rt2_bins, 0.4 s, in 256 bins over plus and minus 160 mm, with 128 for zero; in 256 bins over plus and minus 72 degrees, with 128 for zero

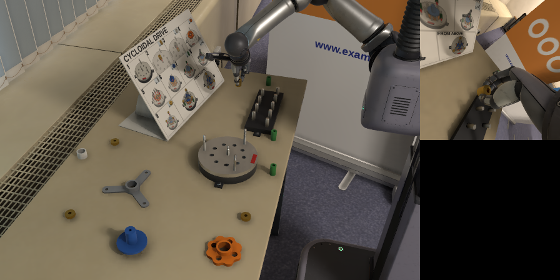R 517 -121 133, 0 -1 -100, -2 -100 1, 16, tips 13 25 104, 20 54 105, 5 53 105, -8 36 47. Base. Camera 242 1171 903, 22 -76 -61, -96 -28 0

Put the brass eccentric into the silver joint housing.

0 127 128 129 128 128 128 252 128 128 128 128 128 128 128 128 128 128 128 128 128 128 128
